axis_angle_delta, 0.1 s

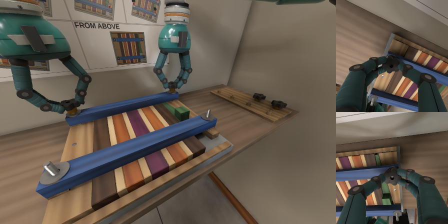R 507 -175 92, 1 4 -100, 5 -100 -4, 21, tips 0 -21 145, 12 18 145, -12 18 145. L 479 90 92, 0 -1 -100, 45 -89 1, 21, tips 0 20 145, 12 -18 146, -12 -19 146. Base. Head -22 33. Camera 191 -33 210, 78 -31 -55, -37 -93 0

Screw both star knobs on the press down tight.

right position: -0.2 -0.2 -0.2; rotation: 0.00 0.06 -1.00 28.1; gripper: 0.6; thumb: 0.0 1.0 -0.4; index: 0.0 -0.4 -0.1; middle: 0.0 -0.3 -0.1
left position: 0.1 0.3 0.0; rotation: 0.01 -0.02 -1.00 27.1; gripper: 0.6; thumb: 0.0 -1.3 -0.5; index: 0.0 0.7 -0.2; middle: 0.0 0.7 -0.2
base: 0.0 0.0 0.0
